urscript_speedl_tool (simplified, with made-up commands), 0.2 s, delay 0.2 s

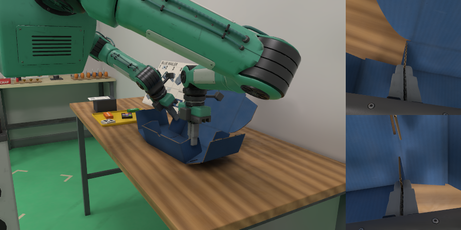R 64 317 904, -2 100 -2, 58 0 -82, 2. L 10 302 1163, 49 79 35, 58 0 -82, 2. Base. Camera 392, 0 25 97, 100 0 0

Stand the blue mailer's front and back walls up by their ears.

right: speedl(in_tool([0.045, -0.002, 0.019, 0.00, -0.70, -0.03]), a=5)
right: rq_move(255)
left: speedl(in_tool([-0.060, 0.001, -0.013, -0.01, 0.75, 0.00]), a=5)
left: rq_move(255)
set_base([0.000, 0.000, 0.00])
